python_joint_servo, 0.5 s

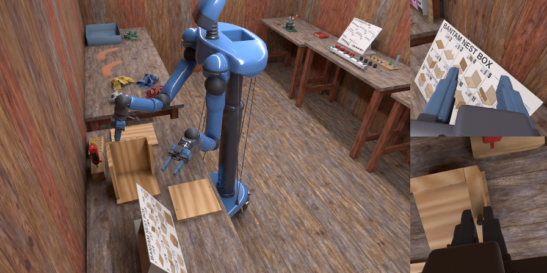R joints -36 51 71 -9 -109 32, 616 137 290, 26 0 -97, 1 -100 0, 14. L joints 46 -3 141 0 -63 0, 413 556 358, 67 69 -27, 72 -70 0, 50. Torso joints 668. Base. Camera 587 1560 1300, -26 -76 -60, -95 31 2
right.servo_j([-0.635, 0.885, 1.238, -0.162, -1.904, 0.556])
right.gripper.move(0.014)
left.servo_j([0.795, -0.046, 2.453, -0.005, -1.107, 0.004])
left.gripper.move(0.050)
torso.move(0.668)
base.move(0.000, 0.000, 0.000)

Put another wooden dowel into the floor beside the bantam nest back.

right.servo_j([-0.638, 0.897, 1.263, -0.165, -1.940, 0.552])
